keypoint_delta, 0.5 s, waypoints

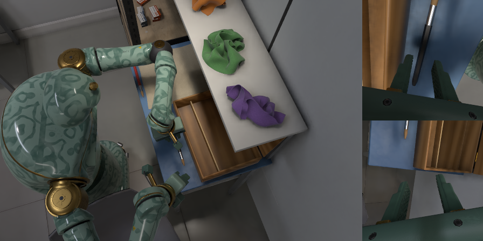R -1 940 190, 36 83 43, 60 -56 57, 41. L -30 1078 394, 17 98 5, -94 18 -29, 30. Base. Camera 1144, 0 92 40, 100 0 0

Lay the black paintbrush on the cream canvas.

R500500500 L519549502486499496479507494
